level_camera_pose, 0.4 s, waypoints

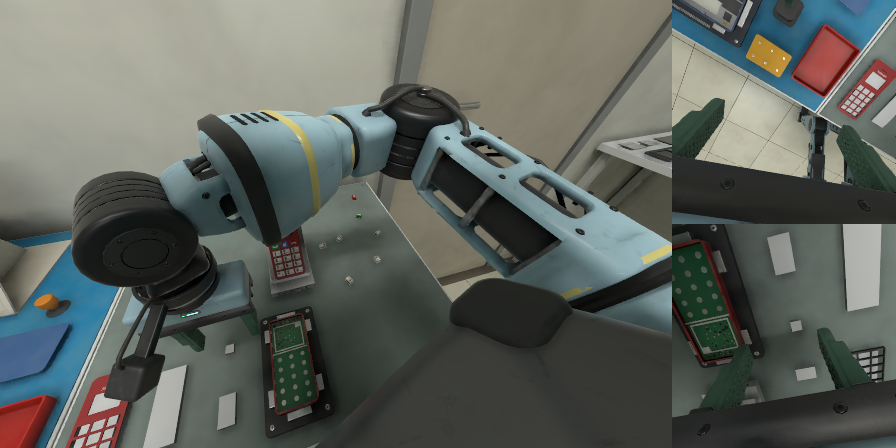R -156 332 128, 0 100 0, -96 0 -29, 64. L -453 188 -70, 0 100 0, 82 0 57, 110. Base. Head -35 43. Camera 401, 0 68 73, 100 0 0
R461583282500600500404500471064 L387547232500600500582500557110 B500500500 E500500

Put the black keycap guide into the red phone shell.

R444584291500600500404500471069
